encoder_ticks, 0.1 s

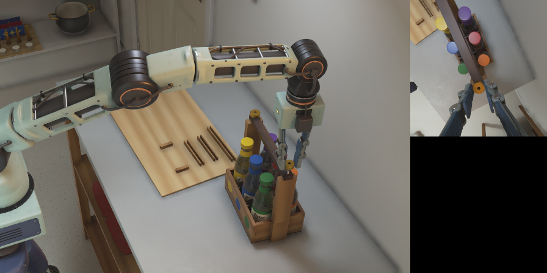R joints 25 57 19 38 -17 87 -89, 661 -214 293, -1 -1 -100, 97 -25 -1, 26. Torso joints 435. Base. Camera 35 -1055 1309, 32 66 -68, 91 -41 3
2331,2694,2267,2483,1860,3041,1039,26,435,0,0,2048

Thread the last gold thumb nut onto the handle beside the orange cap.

2341,2685,2272,2505,1866,3023,1036,0,435,0,0,2048
